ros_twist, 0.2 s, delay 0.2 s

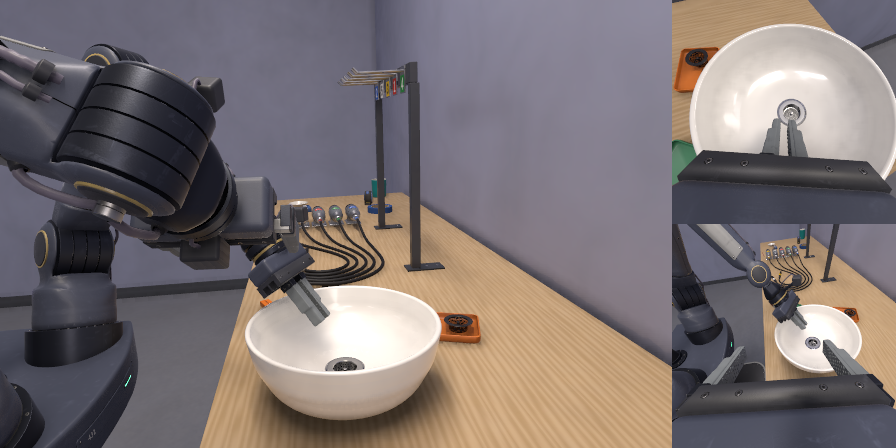R 426 -202 295, 8 86 -51, 100 -10 -1, 110. L 515 11 109, 56 -32 -77, -50 -86 -1, 10. Camera 497 -664 416, 8 97 -23, 99 -9 -5

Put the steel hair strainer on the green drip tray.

right_twist: {linear: {x: 0.000, y: 0.000, z: 0.000}, angular: {x: 0.00, y: 0.00, z: 0.00}}
right_gripper: {position: 0.110}
left_twist: {linear: {x: 0.010, y: -0.018, z: -0.020}, angular: {x: 0.01, y: 0.02, z: 0.05}}
left_gripper: {position: 0.010}
